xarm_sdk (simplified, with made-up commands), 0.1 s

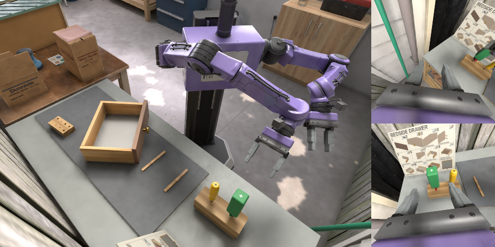R 610 -2 1022, 56 -61 -56, -74 -68 -1, 75. L 564 237 1023, 80 -18 -57, -23 -97 0, 45. Base. Camera 938 -313 1624, -66 13 -74, 15 99 4
right.set_servo_cartesian([609.8, -2.0, 1022.3, -179.1, -55.8, -48.2])
right.set_gripper_position(679)
left.set_servo_cartesian([564.2, 236.8, 1022.6, -179.6, -55.4, -13.4])
left.set_gripper_position(406)
base.move(0.0, 0.0, 0.0)

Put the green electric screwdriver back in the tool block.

right.set_servo_cartesian([610.8, -1.9, 1021.2, -179.1, -55.8, -48.2])
